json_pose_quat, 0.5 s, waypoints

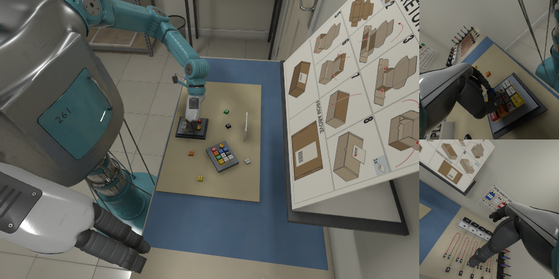R 472 -287 529, 0 0 -100, 100 0 0, 96, tips 15 -12 123, 21 106 124, 4 106 125. L 360 218 48, 0 0 -100, -24 97 0, 5, tips 18 -32 107, 18 -60 109, 7 -44 68. Base. Camera 628 -307 818, -20 52 -83, 95 32 -3
{"right": {"position": [0.472, -0.287, 0.529], "rotation": [0.000, -0.707, -0.707, 0.001], "gripper": 0.096, "thumb": [0.015, -0.012, 0.123], "index": [0.021, 0.106, 0.124], "middle": [0.004, 0.106, 0.125]}, "left": {"position": [0.360, 0.218, 0.048], "rotation": [0.001, -0.123, 0.992, -0.001], "gripper": 0.005, "thumb": [0.018, -0.032, 0.107], "index": [0.018, -0.060, 0.109], "middle": [0.007, -0.044, 0.068]}, "base": [0.000, 0.000, 0.000]}

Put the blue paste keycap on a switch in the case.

{"right": {"rotation": [0.000, -0.707, -0.707, 0.000]}, "left": {"position": [0.360, 0.217, 0.044], "rotation": [0.000, -0.120, 0.993, -0.002], "gripper": 0.001, "thumb": [0.018, -0.035, 0.106], "index": [0.019, -0.057, 0.107]}, "base": [-0.001, 0.000, 0.000]}
